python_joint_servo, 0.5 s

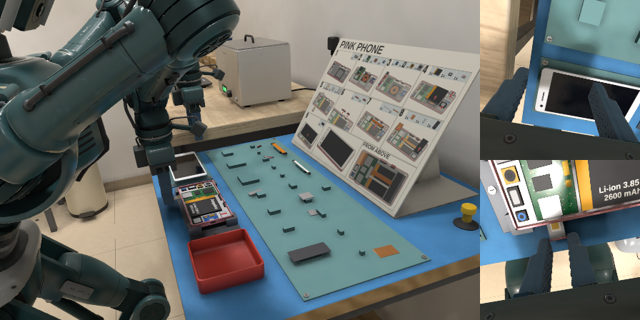R joints 123 21 -114 136 -74 62 104, 257 -62 26, 1 0 -100, 1 -100 0, 18. L joints 133 40 -127 122 -65 70 66, 370 163 74, 1 0 -100, -1 -100 0, 66. Torso joints 264. Base. Camera 222 -735 376, 26 88 -40, 95 -31 -9
right.servo_j([2.150, 0.374, -1.983, 2.374, -1.298, 1.082, 1.809])
right.gripper.move(0.018)
left.servo_j([2.329, 0.696, -2.213, 2.121, -1.129, 1.220, 1.151])
left.gripper.move(0.066)
torso.move(0.264)
base.move(0.000, 0.000, 0.000)

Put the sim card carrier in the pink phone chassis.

right.servo_j([2.150, 0.383, -2.003, 2.337, -1.290, 1.083, 1.757])
right.gripper.move(0.008)
